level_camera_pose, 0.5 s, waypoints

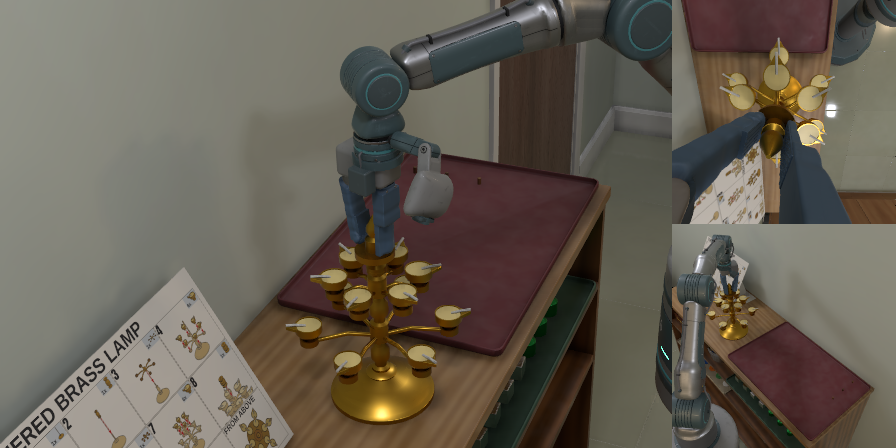R 12 838 1344, 0 100 0, 74 0 -67, 25. Base. Camera 1961, -3 51 86, 100 6 0
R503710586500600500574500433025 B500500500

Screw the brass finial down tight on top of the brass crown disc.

R502710585499600499535500406000
